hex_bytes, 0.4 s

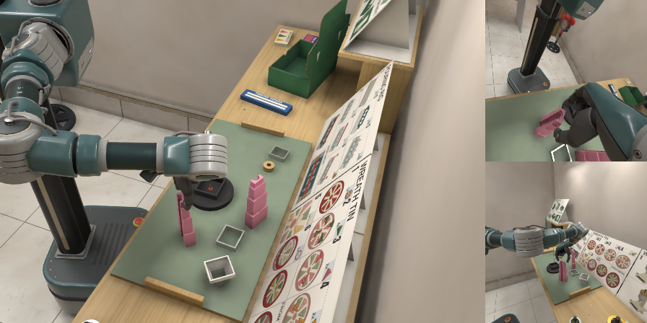R -110 721 658, -4 100 -2, -40 0 92, 30, tips 15 15 124, 15 78 126, 7 43 75, -10 40 66, -21 39 59. Base. Camera 891, 2 68 73, 100 -3 0

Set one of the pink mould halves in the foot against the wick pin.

8148098487F980081ACA380383D8008037A6800800800800800800800800800800800800800
